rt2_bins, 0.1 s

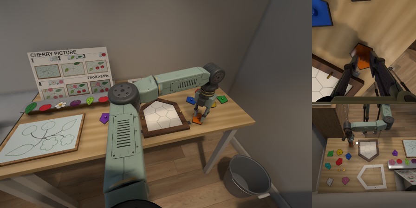R 594 -419 28, 0 0 -100, -90 -44 0, 31. Base. Camera 234 -31 530, 70 -27 -66, -36 -93 0

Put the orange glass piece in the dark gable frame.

0 128 128 128 128 128 128 239 128 128 128
